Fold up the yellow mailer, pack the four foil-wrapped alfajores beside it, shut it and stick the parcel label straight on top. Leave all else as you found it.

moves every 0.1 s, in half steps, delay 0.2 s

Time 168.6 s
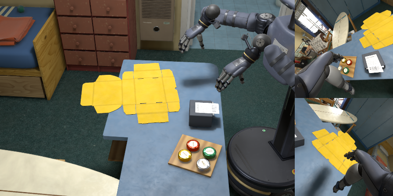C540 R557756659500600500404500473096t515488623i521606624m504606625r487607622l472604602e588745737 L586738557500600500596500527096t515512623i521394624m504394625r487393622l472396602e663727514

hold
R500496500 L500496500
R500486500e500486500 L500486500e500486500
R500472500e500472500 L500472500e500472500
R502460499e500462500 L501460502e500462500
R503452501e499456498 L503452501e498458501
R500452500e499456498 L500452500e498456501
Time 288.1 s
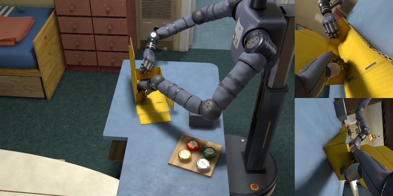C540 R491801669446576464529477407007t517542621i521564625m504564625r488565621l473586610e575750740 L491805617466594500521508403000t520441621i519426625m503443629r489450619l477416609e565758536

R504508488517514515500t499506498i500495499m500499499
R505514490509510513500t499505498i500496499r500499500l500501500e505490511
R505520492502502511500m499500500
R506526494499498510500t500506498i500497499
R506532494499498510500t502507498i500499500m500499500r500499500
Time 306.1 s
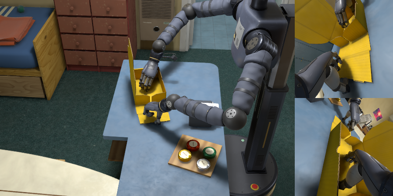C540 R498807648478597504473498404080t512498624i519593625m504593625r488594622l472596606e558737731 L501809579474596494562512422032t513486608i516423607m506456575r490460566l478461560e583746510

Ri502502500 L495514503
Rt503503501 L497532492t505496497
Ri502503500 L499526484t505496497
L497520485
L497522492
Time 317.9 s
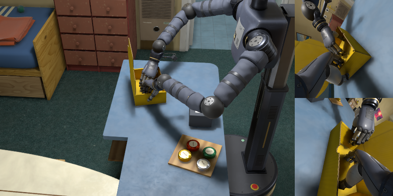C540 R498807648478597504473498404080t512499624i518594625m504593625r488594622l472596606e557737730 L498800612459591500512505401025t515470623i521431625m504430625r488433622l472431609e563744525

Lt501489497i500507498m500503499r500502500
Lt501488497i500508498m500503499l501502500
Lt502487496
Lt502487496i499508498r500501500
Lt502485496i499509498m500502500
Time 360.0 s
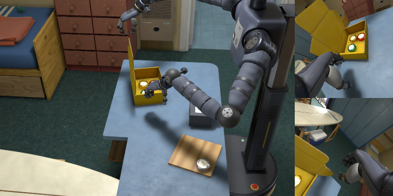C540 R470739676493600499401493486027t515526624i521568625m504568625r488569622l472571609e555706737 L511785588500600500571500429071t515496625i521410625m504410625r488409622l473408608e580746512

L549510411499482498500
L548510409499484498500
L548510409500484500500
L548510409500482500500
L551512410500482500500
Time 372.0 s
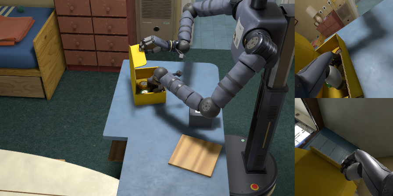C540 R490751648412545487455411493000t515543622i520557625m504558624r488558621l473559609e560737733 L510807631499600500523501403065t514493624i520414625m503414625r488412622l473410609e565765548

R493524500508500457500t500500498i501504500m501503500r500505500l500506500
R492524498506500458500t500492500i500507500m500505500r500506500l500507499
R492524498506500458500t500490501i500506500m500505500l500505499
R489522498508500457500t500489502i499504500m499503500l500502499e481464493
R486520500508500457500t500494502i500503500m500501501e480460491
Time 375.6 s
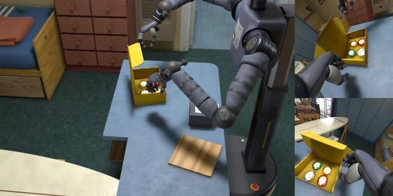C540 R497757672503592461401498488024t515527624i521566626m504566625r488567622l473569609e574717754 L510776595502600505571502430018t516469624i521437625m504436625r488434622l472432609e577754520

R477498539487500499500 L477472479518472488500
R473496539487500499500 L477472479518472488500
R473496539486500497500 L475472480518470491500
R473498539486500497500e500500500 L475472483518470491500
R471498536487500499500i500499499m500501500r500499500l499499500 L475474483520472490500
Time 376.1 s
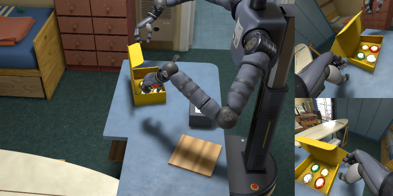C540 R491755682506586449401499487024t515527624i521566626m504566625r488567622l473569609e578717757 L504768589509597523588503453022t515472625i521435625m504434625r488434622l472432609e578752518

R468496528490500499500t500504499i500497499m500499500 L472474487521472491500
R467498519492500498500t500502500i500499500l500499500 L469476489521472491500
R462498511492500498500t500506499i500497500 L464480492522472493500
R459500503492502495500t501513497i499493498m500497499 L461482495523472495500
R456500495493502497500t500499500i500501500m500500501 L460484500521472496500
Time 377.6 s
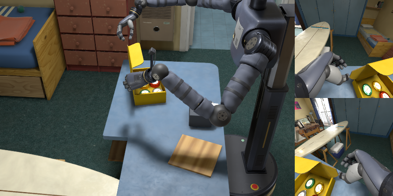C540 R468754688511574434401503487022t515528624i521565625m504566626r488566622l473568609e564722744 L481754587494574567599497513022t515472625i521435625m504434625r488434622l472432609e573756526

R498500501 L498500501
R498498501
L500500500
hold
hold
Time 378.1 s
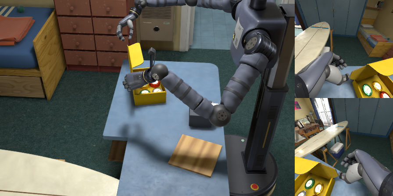C540 R467754688511574434401503487022t515528624i521565625m504566626r488566622l473568609e563722744 L481754587494574567599497513022t515472625i521435625m504434625r488434622l472432609e572756526

L519506497489510502500t500508500i500492500m500492500r500492500l500492500
L538514497481522503500t500517500i500483500m500484500r500485500l500485500
L547516498478528503500t500522500i500478500m500479500r500479500l500482500
L546516497476528504500r500486500l501488500
L544518498476528504500i500492500r500491499
L542520502477528505500l500497499
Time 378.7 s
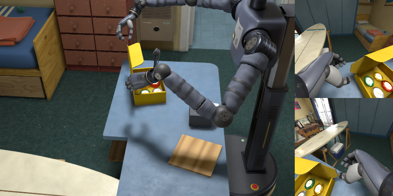C540 R467754688511574434401503487022t515528624i521565625m504566626r488566622l473568609e563722744 L488757586501581558600499500051t515486625i521419626m504420625r488420622l472418610e575755522

L538520507478530507500r500498500l500497499
L534522511478530507500
L529524512481528508500
L527526516482528509500
L525526520480530510500
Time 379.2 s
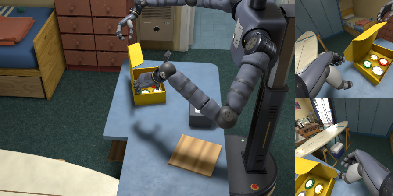C540 R467754688511574434401503487022t515528624i521565625m504566626r488566622l473568609e563722744 L499763586509592537596502472069t515495625i521411626m504412625r488411622l473411609e577752518

L523528521480530510500
L523528521482530509500
L523528521483530511500
L523528521482528512500
L524528525483528511500
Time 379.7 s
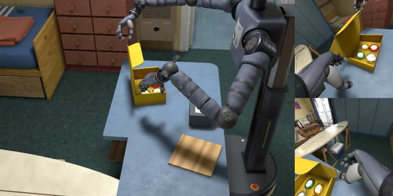C540 R467754688511574434401503487022t515528624i521565625m504566626r488566622l473568609e563722744 L506771590508598518584503446069t515495625i521411626m504412625r488411622l473410609e578752518

L519526533487530509500
L514524543488532508500
L507522558492534505500
L500518574497536502500
L496516582500536500500
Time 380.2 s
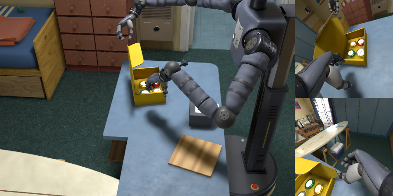C540 R467754688511574434401503487022t515528624i521565625m504566626r488566622l473568609e563722744 L511778598501600502565501424069t515495625i521411626m504412625r488411622l473410609e575754521

L495516584500536500500
L495516584500536500500
L496518582500534500500
L498532566501526502500
L501548545501518502500
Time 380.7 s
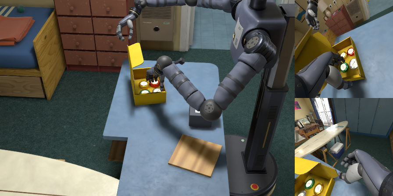C540 R467754688511574434401503487022t515528624i521565625m504566626r488566622l473568609e563722744 L510783620500600500536500407069t515495625i521411626m504412625r488411622l473410609e563757537

L505566523
L505576508
L504570499
L502554499500500500500
L500532500
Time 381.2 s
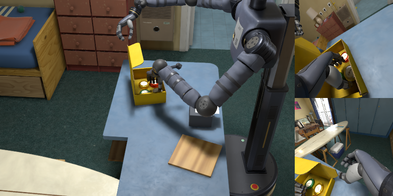C540 R467754688511574434401503487022t515528624i521565625m504566626r488566622l473568609e563722744 L510798631500600500522500402069t515495625i521411626m504412625r488411622l473410609e562761547

hold
hold
Lt500497500i500504500m500504500r500504500l500503500
Lt500496500m500505500l500504500
Li500504500r500504500l499503500
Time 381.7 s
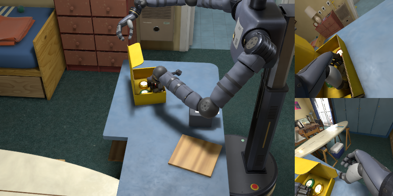C540 R467754688511574434401503487022t515528624i521565625m504566626r488566622l473568609e563722744 L510805631500600500522500402068t515495625i521411626m504412625r488411622l473410609e564764547

Lt500497500i500505500m500505500r500505500l499499499
Lt500497500m500505500r500505500
Lt500497500i500505500m500505500r500505500l499497498
Lt500496500i500505500m500505500r500505500l499492498
Lt500501500i500505500m500499500r500505500
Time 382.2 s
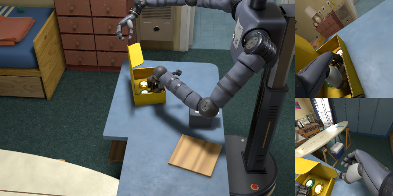C540 R467754688511574434401503487022t515528624i521565625m504566626r488566622l473568609e563722744 L510805631500600500522500402056t515490625i521419626m504420625r488419622l473417611e564764547

Lt500499500i500501500m501500500r500505500
Lt500494500i500502500m500501500
Lt500488499i500504499m500503499
Lt501488499
Lt501488499i499507499m500505499r500501500
L497500499i499508499r500502500
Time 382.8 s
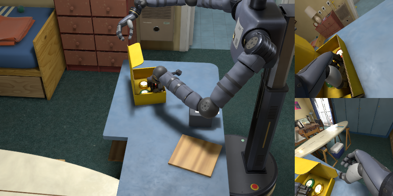C540 R467754688511574434401503487022t515528624i521565625m504566626r488566622l473568609e563722744 L510805631500600500522500402053t515489625i521421626m504421625r488425622l472409609e564764547

L492498498m500506500
Lt500489499
hold
hold
hold
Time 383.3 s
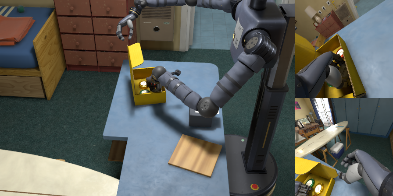C540 R467754688511574434401503487022t515528624i521565625m504566626r488566622l473568609e563722744 L509805630500600500522500402051t515488625i521422625m504422626r488427622l472409609e564763548

hold
hold
L503500501
hold
hold
hold
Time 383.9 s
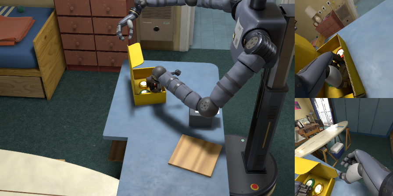C540 R467754688511574434401503487022t515528624i521565625m504566626r488566622l473568609e563722744 L509805630500600500522500402051t515488625i521422625m503422626r488427622l472409609e564763548

L494498499
L492498498t499492499i500505500m501504499
L494498499t500497500i500502500m500501500
Lt500501500i500499500m500499500r500499500l500499500
Lt500502500i500498500m500498500r500497500l500498499
Lt500503500i500496500m500496500r500496500l500496499
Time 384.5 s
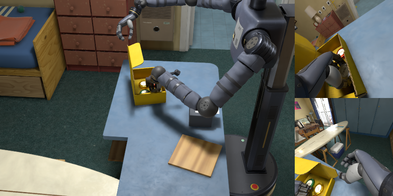C540 R467754688511574434401503487022t515528624i521565625m504566626r488566622l473568609e563722744 L508805630500600500522500402052t515489624i521422625m504422626r488427622l472409609e564763548

Lt500504500i500496500m500496500r500495500l500495498
Li500495500m500494500r500489500l500496499
Lt500501500m500496500l500501500
L500494500l500504502
L500464500t500499500l499503501
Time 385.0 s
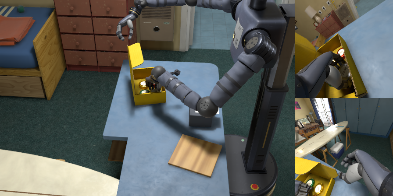C540 R467754688511574434401503487022t515528624i521565625m504566626r488566622l473568609e563722744 L508805630500600500522500402062t515493625i521416625m504416626r488421622l472405607e564763548

L501430497t500496500i500504500m500505500r500504500l499504501
L502412492500498500500t500488500i500512500m500512500r500512500l500512500
L501414480500494500500i500512500m500512500l500513500
L505436456500482500500t500489500i500512500m500513500r500512500l500510500
L506462432502470499500t500490500i500511500m500506500l500511500
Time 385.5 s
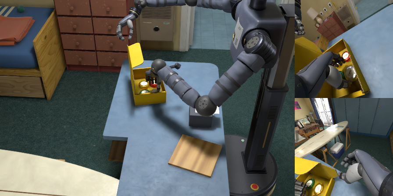C540 R467754688511574434401503487022t515528624i521565625m504566626r488566622l473568609e563722744 L508792630500600500523500403055t515489625i521419625m504419626r488419622l472415610e561759546

L508478416502466499500t500490500i500505500m500506500r500506500l500505500
L509482411500464500500t500497500i500504500m500505500r500505500l500504500
L510486412499462498500t500496500l500503500
R501500502 L508484416501462497500t500496499i500504499m500502499
L499480429503464498500t500498500i500501500
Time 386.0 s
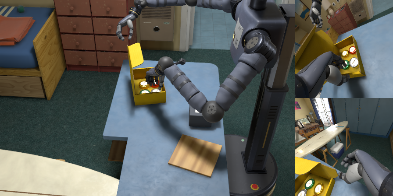C540 R467754688511574434401503487022t515528624i521565625m504566626r488566622l473568609e563722744 L510781611499600500547501412026t515474625i521433626m504432626r488432622l472429609e568756531

L492478443508468495500
L486476457511468491500
L482474469514468488500
L478470476517470489500
L476470478520470490500
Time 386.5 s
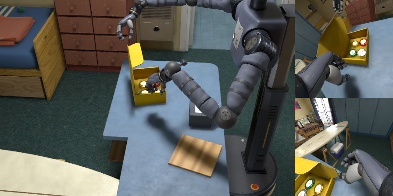C540 R467754688511574434401503487022t515528624i521565625m504566626r488566622l473568609e563722744 L510775594503600507574502432023t515472625i521435626m504434625r488434622l472432609e577753519

L477470479520470490500
L477472479518470488500
L475470480520470490500
L474470481520470490500
L471474485520470490500
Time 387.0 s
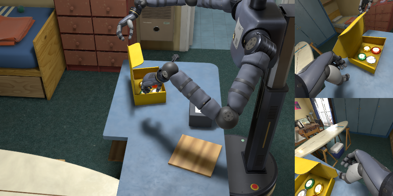C540 R467754688511574434401503487022t515528624i521565625m504566626r488566622l473568609e563722744 L503767588509596526590503457023t515472625i521435626m504434625r488434622l472432609e578752518

L469476489521472491500
L464476492522472493500
L461478495523470495500
L458482498524470496500
L456484502524472496500
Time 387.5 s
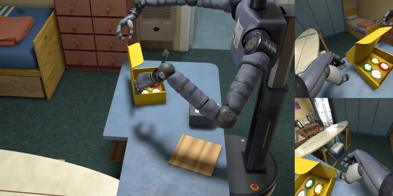C540 R467754688511574434401503487022t515528624i521565625m504566626r488566622l473568609e563722744 L495760585507588547599500484023t515472625i521435626m504434625r488434622l472432609e576753519

L454484503522472497500
L457484504522474497500
L475490502513484498500
L491496501504494499500
hold
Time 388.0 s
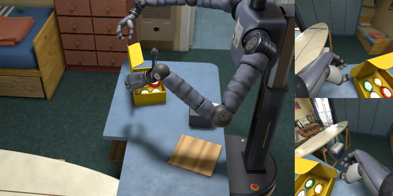C540 R467754688511574434401503487022t515528624i521565625m504566626r488566622l473568609e563722744 L482754586495575566599497510023t515472625i521435626m504434625r488434622l472432609e573756525

hold
R503514486m500499500r500498500l500498500 L500516514t500498500i500502500m500502500r500502500l500502500
R503530472500498500500t501507498i500497499m500498499 L498534530498498501500t500493498i500504499m500501500
R503540465t500502500i500498500m500498500 L498540537t500498500i500502500m500502501
R506542465t501508498i500496499m500498499e498512494 L498540537m500501500
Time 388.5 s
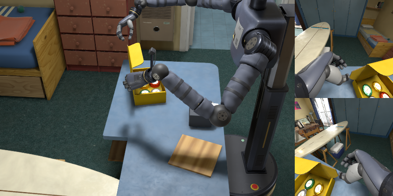C540 R468755687510574434401503487022t515528624i521565625m504566626r488565622l473568609e563723744 L481755587494574567599497513022t515472625i521435626m504435625r488434622l472432609e573757526

R508542464t501515496i499493498m500496499e498512494 L497540535
R506538465t500497501i500501501m499500500e496514491 L497538533
R505524478t500501500i500499500m500499500r500497500l500497500 L499524520
Rt499489503i500504502m500502501r499500500l500499500
Rt499494501r500501500
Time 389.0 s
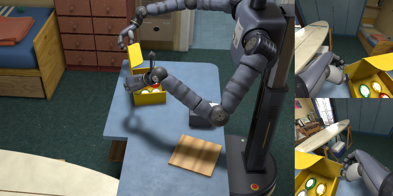C540 R469766677511574434401503486005t516540622i521559624m504562624r488564622l473566609e562727741 L480766597493574566599497514018t515470625i521437626m504437625r488436622l472434609e573762532

Rt500500501i500498500m500497500r500496500l500496500 Lt500495500i500505500m500504500r500505500l500505500
Ri500494500m500495500l500495500 Lt500494500i500506500r500506500l500506500
Rm500495500r500494500l500495500 Lt500494500i500506500m500505500r500506500l500506500
Rt500504500i500495500m500495500r500494500l500495500 Lt500495500i500506500m500505500r500506500l500506500
Rt500504500i500494500m500495500r500494500l500495500 Lt500495500i500506500m500505500r500506500l500506500
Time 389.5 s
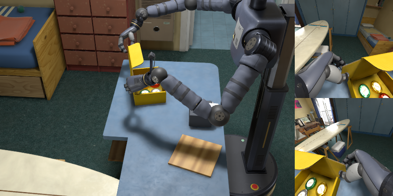C540 R469767677511574434401503487012t515533624i521560625m504560625r488560622l473562609e562727741 L480767598493574566599497514012t515466625i521440626m504439625r488440622l472438610e573763533

Ri500494500m500495500r500494500l500495500 Lt500495499i500506499m500505500r500506499l500506500
Rt500504500m500495500l500495500 Lt500495499i500503499m500505500
Rt500506498i500495498m500498499r500495500l500494500 Lt500497499i500503499m501500500r500504500l501504500
Rt502524490i499487494m500495497 Lt502481493i499511496m501503498r500504500l501504500
Rt505538479i498479489m501491494 Lt504466482i498519491m501507495
